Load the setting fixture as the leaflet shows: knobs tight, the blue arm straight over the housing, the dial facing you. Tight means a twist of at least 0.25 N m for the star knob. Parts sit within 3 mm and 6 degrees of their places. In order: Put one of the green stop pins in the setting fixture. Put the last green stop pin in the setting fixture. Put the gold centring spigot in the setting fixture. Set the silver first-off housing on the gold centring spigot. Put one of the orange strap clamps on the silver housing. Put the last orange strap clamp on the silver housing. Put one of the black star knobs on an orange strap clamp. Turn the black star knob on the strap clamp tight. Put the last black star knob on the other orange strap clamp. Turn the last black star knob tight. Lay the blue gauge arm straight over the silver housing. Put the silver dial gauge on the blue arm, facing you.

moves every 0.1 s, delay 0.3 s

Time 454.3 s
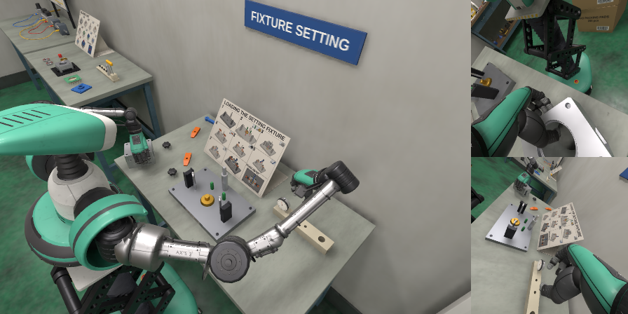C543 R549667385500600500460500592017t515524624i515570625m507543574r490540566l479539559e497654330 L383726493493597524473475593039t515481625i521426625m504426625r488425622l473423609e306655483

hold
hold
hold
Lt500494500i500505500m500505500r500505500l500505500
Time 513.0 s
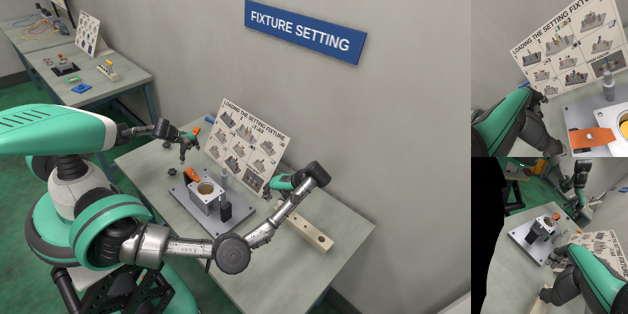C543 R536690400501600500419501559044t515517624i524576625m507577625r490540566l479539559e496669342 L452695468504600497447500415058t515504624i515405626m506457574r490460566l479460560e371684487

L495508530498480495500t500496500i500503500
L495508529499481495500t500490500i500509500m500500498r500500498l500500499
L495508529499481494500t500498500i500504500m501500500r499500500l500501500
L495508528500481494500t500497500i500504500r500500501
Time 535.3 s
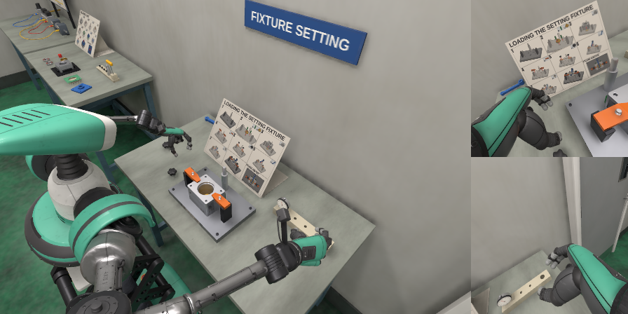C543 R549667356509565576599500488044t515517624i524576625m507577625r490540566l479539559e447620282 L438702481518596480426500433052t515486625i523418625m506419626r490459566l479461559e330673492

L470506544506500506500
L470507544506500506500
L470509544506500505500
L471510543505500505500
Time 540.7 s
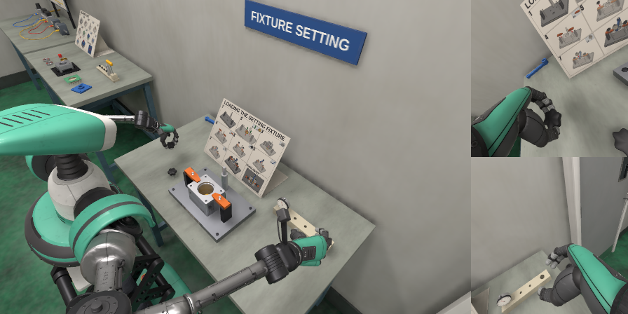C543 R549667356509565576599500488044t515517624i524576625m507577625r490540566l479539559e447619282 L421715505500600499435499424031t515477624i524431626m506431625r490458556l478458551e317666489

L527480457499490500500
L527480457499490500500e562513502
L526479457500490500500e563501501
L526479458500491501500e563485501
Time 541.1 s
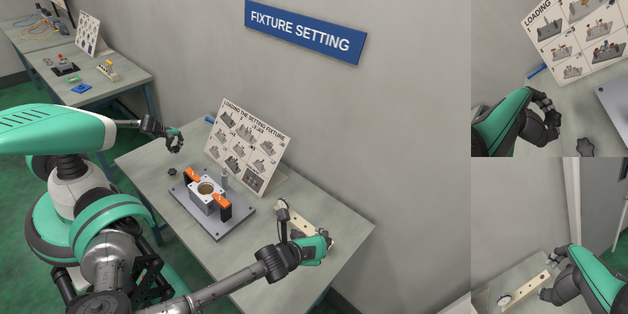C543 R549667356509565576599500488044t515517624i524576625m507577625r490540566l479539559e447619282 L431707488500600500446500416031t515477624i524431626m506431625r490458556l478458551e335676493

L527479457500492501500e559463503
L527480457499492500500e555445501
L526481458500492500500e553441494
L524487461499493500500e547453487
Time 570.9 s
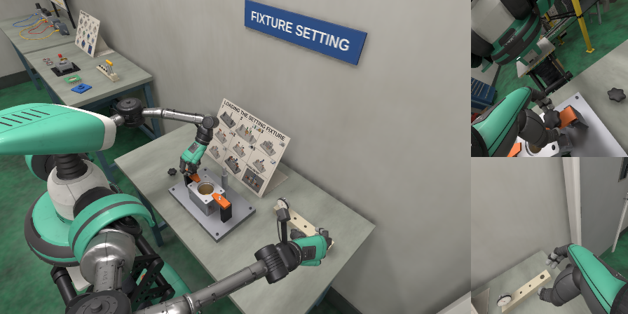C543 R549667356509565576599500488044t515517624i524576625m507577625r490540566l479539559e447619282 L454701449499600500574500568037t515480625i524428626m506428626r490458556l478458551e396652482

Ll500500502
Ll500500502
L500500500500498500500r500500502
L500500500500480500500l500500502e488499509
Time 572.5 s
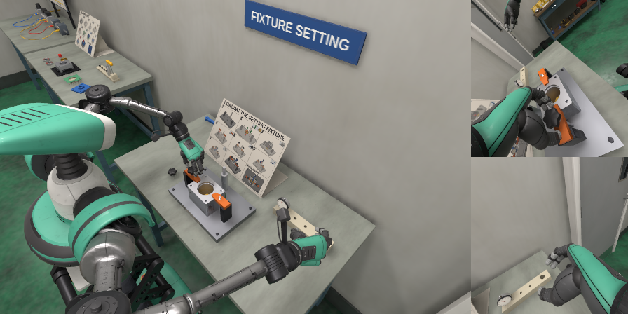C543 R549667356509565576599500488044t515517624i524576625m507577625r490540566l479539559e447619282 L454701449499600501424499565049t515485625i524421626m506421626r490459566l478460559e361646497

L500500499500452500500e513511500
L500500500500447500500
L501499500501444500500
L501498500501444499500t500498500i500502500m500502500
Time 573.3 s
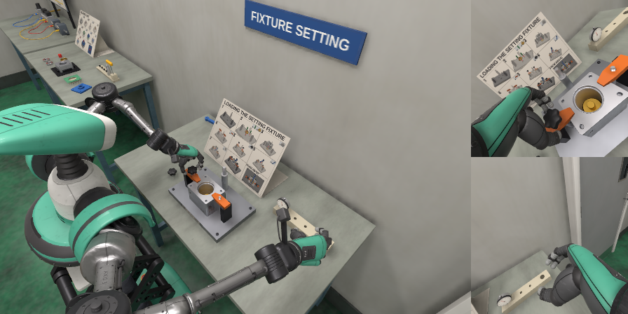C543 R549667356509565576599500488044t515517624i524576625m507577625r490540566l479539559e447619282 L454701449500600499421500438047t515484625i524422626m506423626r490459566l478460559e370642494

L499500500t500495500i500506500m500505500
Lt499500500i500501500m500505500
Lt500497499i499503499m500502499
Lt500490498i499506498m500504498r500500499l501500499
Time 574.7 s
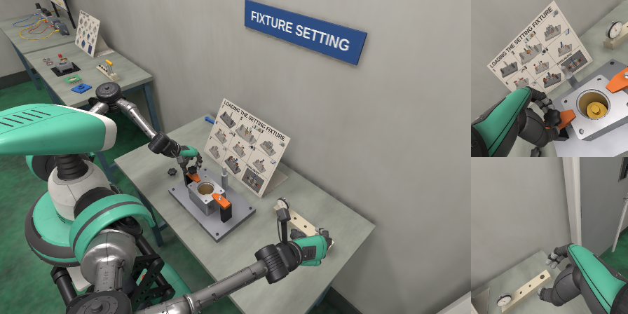C543 R549667356509565576599500488044t515517624i524576625m507577625r490540566l479539559e447620282 L454701449500600500426500432031t515477624i524430625m506431625r490460560l479460554e375641492

L499500500500554500500i499510498
L499499500500554499500t501483496m500508498r500499499l500499499e466503506
L499499500499551499500m500508497e477501503
L500499500499548500500r499499499
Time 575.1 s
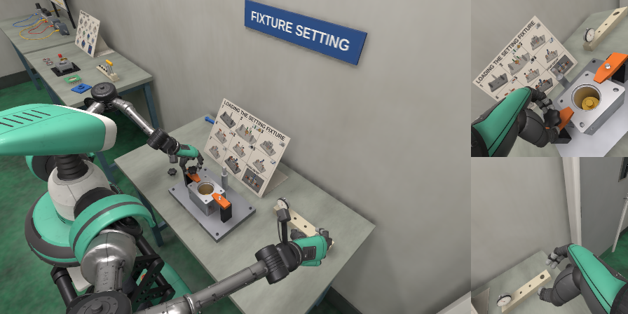C543 R549667356509565576599500488044t515517624i524576625m507577625r490540566l479539559e447619282 L454701449498600500405499469031t515477624i524430625m506431625r490459557l478459551e363643496

L500500500499546500500
L499500500500547500500e509511500
L499500500500549500500
L499500500500552500500
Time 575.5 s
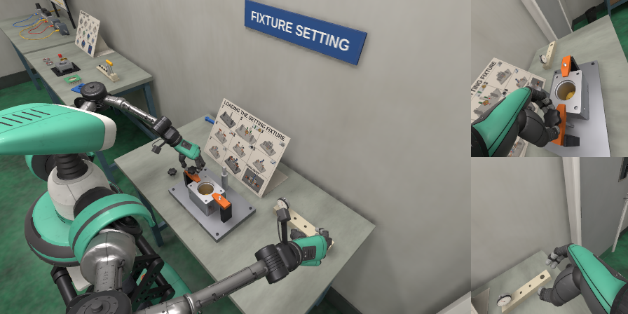C543 R549667356509565576599500488044t515517624i524576625m507577625r490540566l478539559e447619282 L454701449499600501404499529031t515476624i524430626m506431625r490458556l478458551e357643497

L499500500500555500500e537516493
L499500500500557500500
L500500500500558501500
L499500500500558501500e550503479
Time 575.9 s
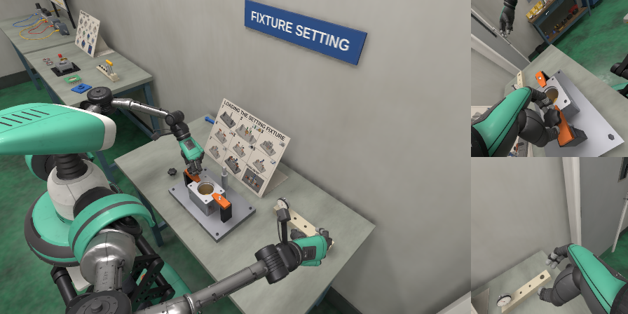C543 R549667356509565576599500488044t515517624i524576625m507577625r490540566l479539559e447619282 L454701449499600501443499582031t515476624i524430626m506430625r490458556l478458551e364649496

L499500500501557500500
L499500500501557500500
L499500500501549500500t502490498i499506499m500505499e535496477
L499499500501529501500t500498500i500501500m500501500
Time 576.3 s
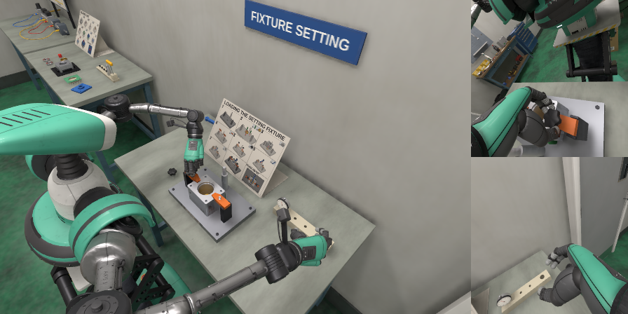C543 R549667356509565576599500488044t515517624i524576625m507577625r490540566l478539559e447619282 L454701449500600500518501598031t515477624i524430626m506430625r490458556l478458551e382653490

Lt499500500i500499500m500499500
Lt499501500i500498500m500498500
Lt499501500i500498500m500497500
L500500500t500502500i500497500m500497500
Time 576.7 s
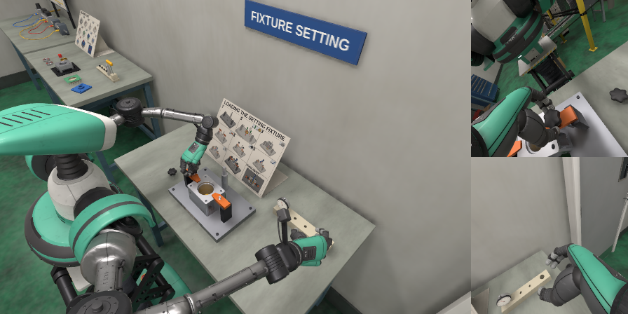C543 R549667356509565576599500488044t515517624i524576625m507577625r490540566l479539559e447619282 L454701449500600500573501568032t515478625i524430626m506431625r490458556l478458551e395652482

Lt500506500i500492500m500493500r500501502l500501502
Lr500501504l500501503
Lt501504500r501503505l501502506
Lr500501506l500501504
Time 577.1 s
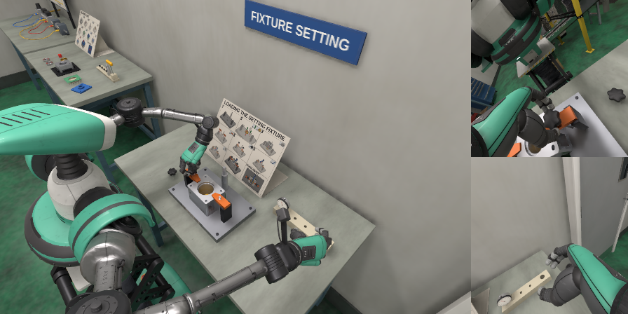C543 R549667356509565576599500488044t515517624i524576625m507577625r490540566l478539559e447619282 L454701449499600500574500568039t514481625i524427626m506427625r490458556l478458551e396652482

Ll500500502
Lr500499503l500500502
L500500500500492500500r500500502
L500500500500472499500r500500502
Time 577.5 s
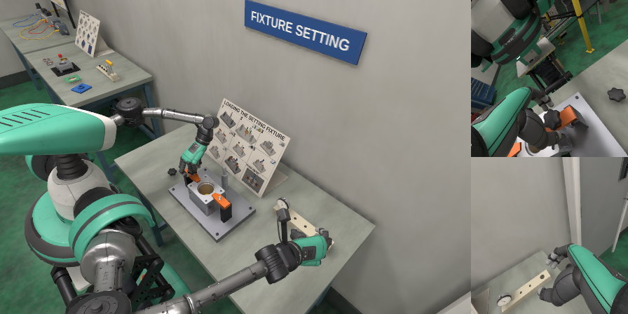C543 R549667356509565576599500488044t515517624i524576625m507577625r490540566l478539559e447619282 L454701449499600500573500568049t515485625i524421626m506422625r490460562l478460556e396652482

L500500500500454499500i500501500l501500501e465502523
L499499501499444500500
L499498501499443500500e452498524
L499499500499442499500l500501501
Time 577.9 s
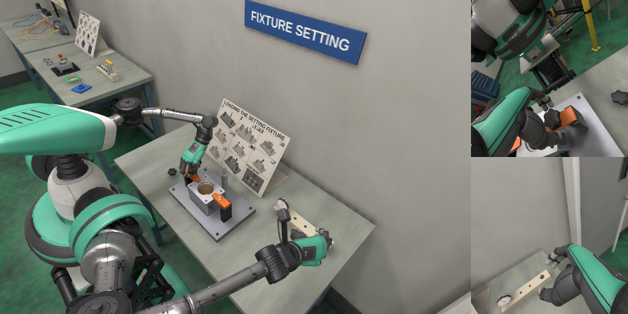C543 R549667356509565576599500488044t515517624i524576625m507577625r490540566l479539559e447619282 L455701449500600501563500578049t515486625i524421626m506421625r490460565l478460558e393652484

L500499499500443499500e451491517
L500499499499443499500
L500498500499444499500
L500498500499448498500e469480504
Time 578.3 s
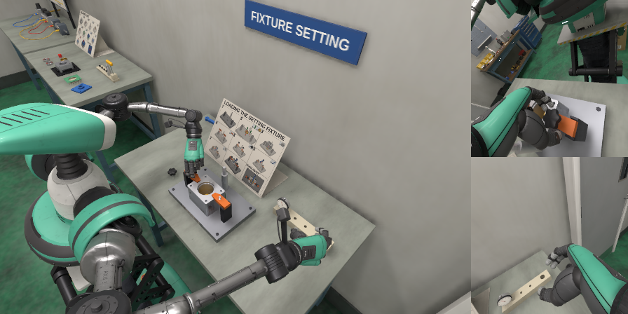C543 R549667356509565576599500488044t515517624i524576625m507577625r490540566l479539559e447619282 L454701449499600501491499600049t515486625i524422626m506421625r490460566l479460559e375652493

L500499499500452498500
L500499499500455499500
L499499499500455499500e498490498
L499500499500453500500e506504500
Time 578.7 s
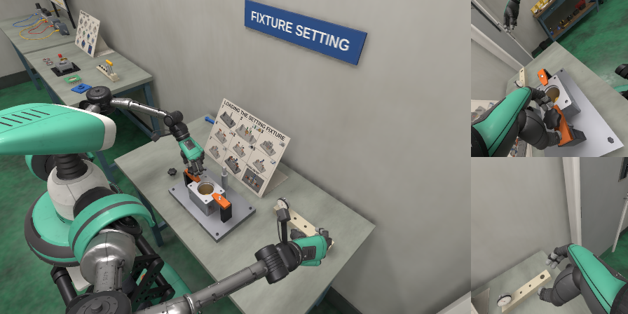C543 R549667356509565576599500488044t515517624i524576625m507577625r490540566l479539559e447619282 L454701449499600500425499566049t515486625i524422626m506421625r490460566l478461559e360646497

L500500499500449500500
L501499500500445500500
L501499500501443499500
L501499500501450499500t500495500i499506500m500505500
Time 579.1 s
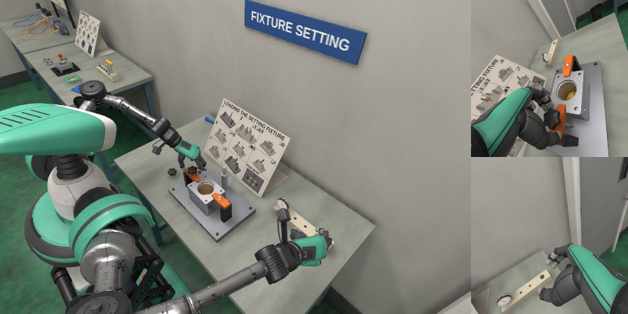C543 R549667356509565576599500488044t515517624i524576625m507577625r490540566l478539559e447619282 L454701449499600500400499508049t515486625i524422626m506421625r490460566l478461559e358642497

L501500499501471500500
L500500500501489501500t500495500i500507500m500505500
Lt500495500i500507500m500505500
Lt500495500i500507500m500505500
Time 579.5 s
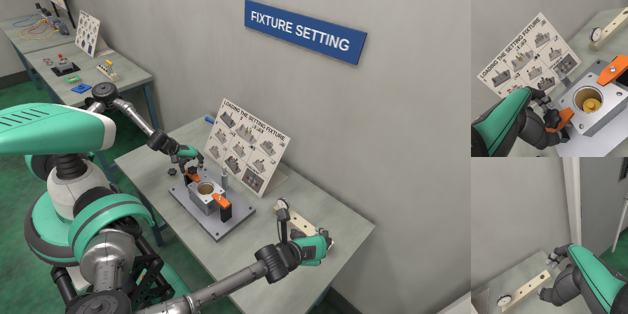C543 R549667356509565576599500488044t515517624i524576625m507577625r490540566l479539559e448619282 L454701449500600499420500439047t515485625i524423626m506423625r490460566l478461559e372642493

Lt500495500i500502500m500505500
Lt500497499i500505498m500501499
Lt500491498i499508498m500504498r500500499l501500499
Lt501485496i498511497m500507497r500500497l501500497
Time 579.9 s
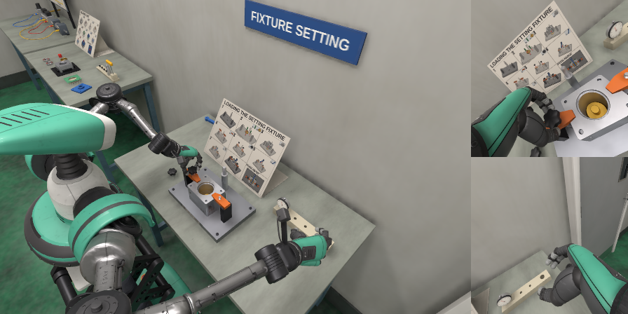C543 R549667356509565576599500488044t515517624i524576625m507577625r490540566l479539559e447619282 L454701449500600500427500432034t515479625i524430626m506429626r490460566l478461559e375642492

Lt501482495i498512497m500508497
Lt501483496m500508498r500500497l501500497
Lr500500497
Ll501499498
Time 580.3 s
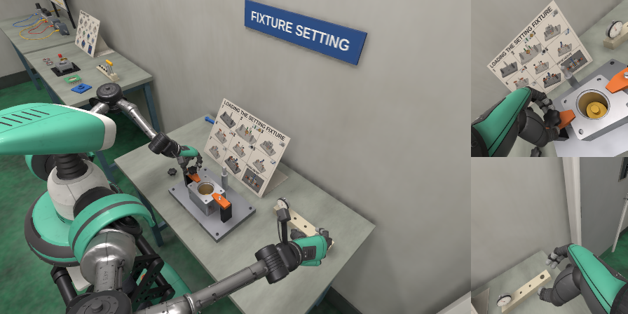C543 R549667356509565576599500488044t515517624i524576625m507577625r490540566l479539559e448619282 L454701449499600500427500432031t515477624i524431626m506430625r490460564l479461557e375642492

Lr500500497l500500498
hold
L499499500500502500500t502482495i498513497m500508497r500499497l500500498
L499499500500518500500t503472491i498517495m500513495
L499500500500538500500t503469489i497519494m500515494l500499499e465502511
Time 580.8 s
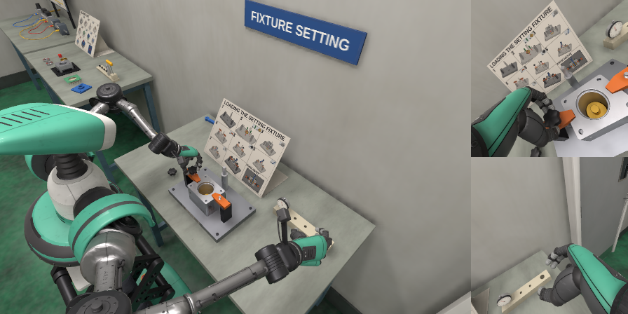C543 R549667356509565576599500488044t515517624i524576625m507577625r490540566l479539559e448619282 L454701449499600500427500432031t515477624i524431626m506430625r490460560l479461554e375642492

L499499500500552500500t503468489i497520494r500499499l500499499
L499499500500555500500m499515495r500499499l500499499
L499499500499553500500l500499499e471502505
L499499500499549500500r499499499l500499499
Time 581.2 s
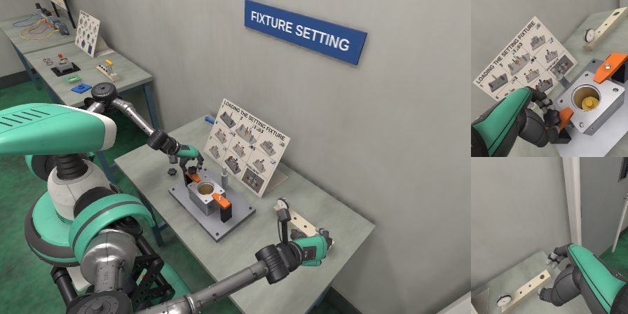C543 R549667356509565576599500488044t515517624i524576625m507577625r490540566l479539559e448619282 L454701449499600501405499469030t516476624i524431626m506431625r490459557l479460552e365643496

L500499500499546499500
L500499501500546499500
L500500501500547500500
L500500501500551500500
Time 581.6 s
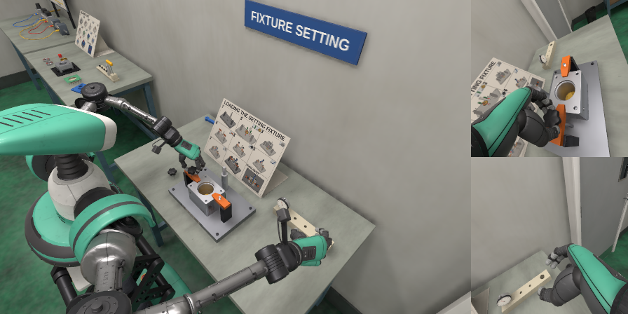C543 R549667356509565576599500488044t515517624i524576625m507577625r490540566l479539559e447620282 L454701449499600501407499536030t516476624i524432626m505431625r490458556l478459551e357645497

L500500500500554501500
L500500500500557501500
L500500500500558501500e547509485
L500500500500558501500
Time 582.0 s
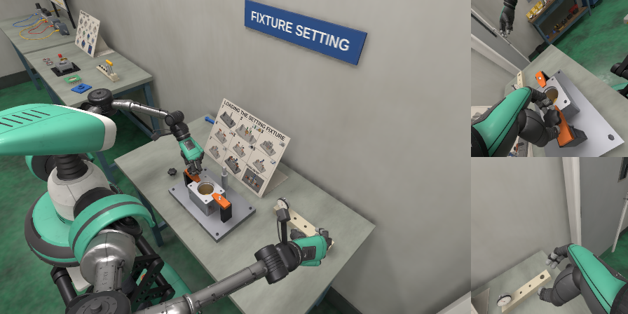C543 R549667356509565576599500488044t515517624i524576625m507577625r490540566l479539559e447620282 L454701449500600501443499582030t516476624i524432626m505431625r490458556l478458551e362650497

L500500500500557501500
L500500500501557501500e548497474
L500500499501556501500t501472491i498516495m500512495e543490473
L500499499501540501500t500488497i499507498m500505498
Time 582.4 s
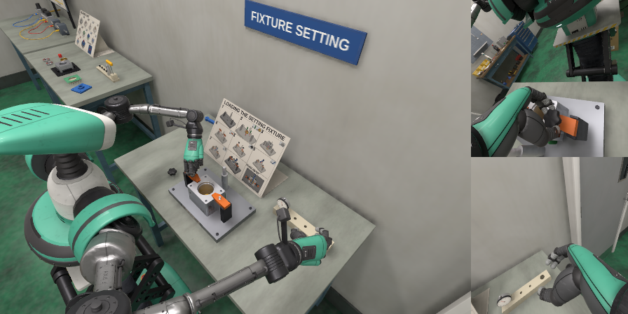C543 R549667356509565576599499488044t515517624i524576625m507577625r490540566l479539559e447619282 L454701449500600500518500598030t516476624i524432626m505432625r490458556l478458551e379655491

L500499499501519501500t500501500i500499500m500499500
hold
Lt499501500i500499500m500498500
Lt499501500i500498500m500498500
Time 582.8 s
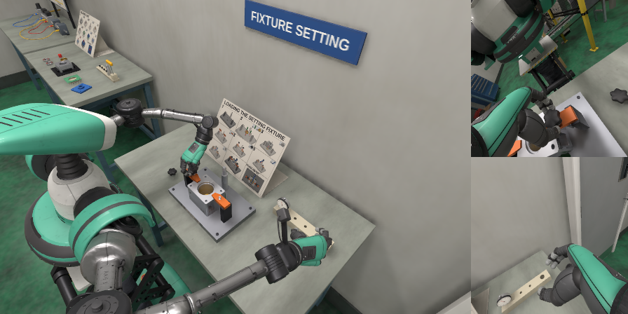C543 R549667356509565576599500488044t515517624i524576625m507577625r490540566l479539559e447619282 L454701449500600499572501569031t517477624i525431626m505431625r490458556l478458551e395653482

L500500500t499503500i500495500m500495500
Lt498508499i499491499m500491500r500501504l500501501
Lt498506499m501494500l501502505
Lt499503500i499496500r501503504
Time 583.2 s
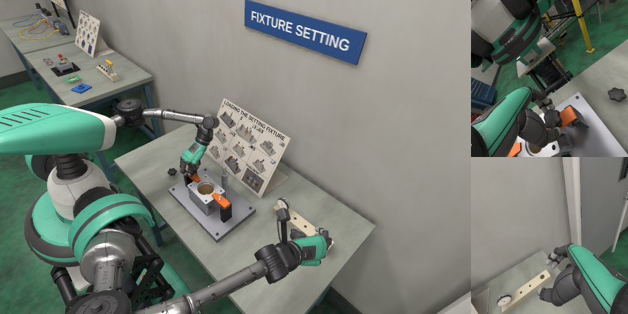C543 R549667356509565576599500488044t515517624i524576625m507577625r490540566l479539559e447619282 L454701449499600500574500568038t517480625i525428626m505428625r490458556l478458551e396653481

L500500500500499500500r500501505
L500500500500483500500m500499500r500500504l501501503e487499509
L499500501500461499500t500499500r500499503
L499500502500447499500r500500502l500500502e460501526
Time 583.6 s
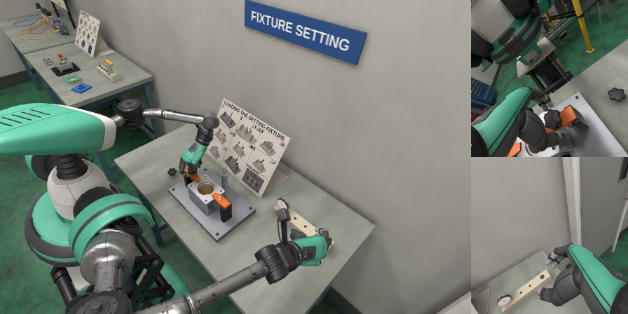C543 R549667356509565576599500488044t515517624i524576625m507577625r490540566l479539559e447619282 L454701449499600500573500568050t515486624i524421625m506422625r490460561l479461555e396653481

L498500502499443499500r500500502l500500502
L499499501499443500500e450497523
L499499500499442500500l500500501
L500499500500442499500
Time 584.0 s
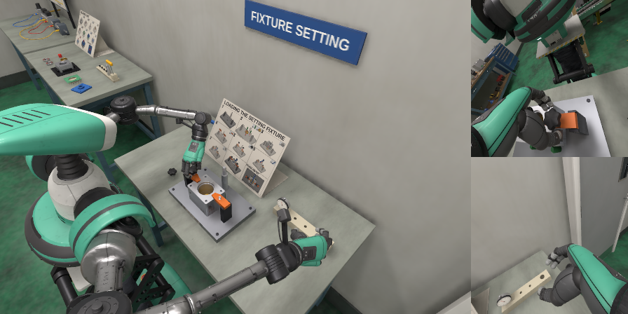C543 R549667356509565576599500488044t515517624i524576625m507577625r490540566l479539559e447619282 L454701449500600501520499598049t515485624i523421626m506421625r490460565l479461559e382653490

L500499500500443499500e457484510
L499499500499447499500
L499499499499451499500
L500499499499453499500
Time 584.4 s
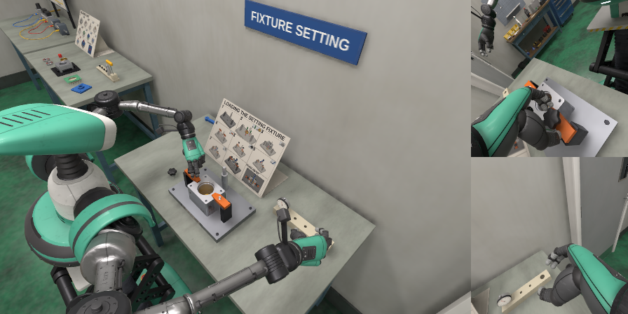C543 R549667356509565576599500488044t515517624i524576625m507577625r490540566l479539559e447620282 L454702449499600501445498583049t515485624i523421626m506421625r490460566l479461559e365650496

L500499499500454499500
L500500499500454499500e500498500
L500500499501451499500e512509500
L500500500500447500500
